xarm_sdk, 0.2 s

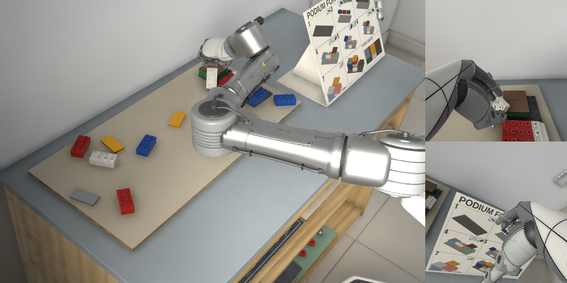R 610 -177 299, 0 0 -100, 100 0 0, 104, tips 9 -10 133, 25 112 135, 7 113 135, -11 113 131. L 786 182 105, 30 -37 -88, -79 -62 -1, 28, tips 15 -29 135, 26 -73 136, 6 -73 136, -11 -43 71. Base. Camera -295 985 979, 60 -45 -66, -54 -84 9
right.set_servo_cartesian([609.7, -177.3, 299.2, -179.9, 0.0, 90.0])
right.set_gripper_position(850)
right.move_thumb(8.8, -10.0, 133.1)
right.move_index(24.9, 112.2, 134.9)
right.move_middle(6.5, 112.7, 135.3)
right.move_ring(-11.4, 113.1, 131.3)
left.set_servo_cartesian([786.0, 181.9, 105.2, -179.5, -28.2, -52.2])
left.set_gripper_position(227)
left.move_thumb(15.0, -29.0, 134.6)
left.move_index(25.6, -72.7, 135.8)
left.move_middle(6.4, -73.0, 135.6)
left.move_ring(-10.6, -43.5, 71.0)
base.move(0.0, 0.0, 0.0)

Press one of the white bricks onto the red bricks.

right.set_servo_cartesian([610.0, -177.1, 299.1, -179.9, 0.1, 90.0])
left.set_servo_cartesian([785.7, 191.5, 103.1, -179.7, -34.7, -43.5])
left.set_gripper_position(351)
left.move_thumb(13.5, -21.5, 134.6)
left.move_index(25.6, -80.7, 135.8)
left.move_middle(6.4, -80.5, 135.6)
left.move_ring(-10.6, -43.5, 71.1)
base.move(-0.1, 0.0, 0.0)
